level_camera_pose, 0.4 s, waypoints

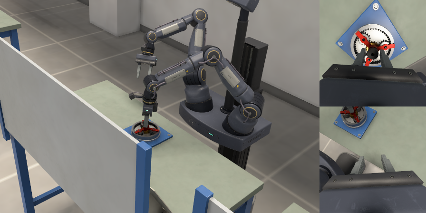R -37 1031 1937, -14 82 -56, -97 0 23, 48. L -10 1126 1635, -8 100 1, 6 0 100, 40. Base. Camera 1208, 3 53 85, 100 -5 0
R491758734486582444403500523048 L498781659492600501506500600040 B500500500

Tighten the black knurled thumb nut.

L498782659500600500501500600040
